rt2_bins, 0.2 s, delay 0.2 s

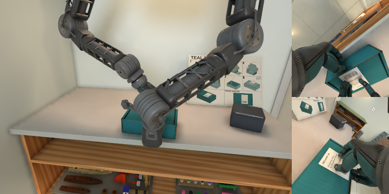R 116 -25 78, -7 3 -100, 6 100 2, 31, tips 19 25 123, 21 71 125, 4 71 125, -13 73 121. L 202 -30 43, -94 5 -34, -34 2 94, 14, tips 15 -32 125, 24 -62 126, 6 -62 125, -10 -41 66. Base. Camera 738 14 387, -92 -12 -36, -14 99 2

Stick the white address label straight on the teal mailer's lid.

0 138 127 128 128 128 128 168 128 128 128 128 128 128 128 128 128 128 128 128 128 128 128 128 128 128 218 128 128 128 128 128 128 128 128 128 128 128 128 128 128 128
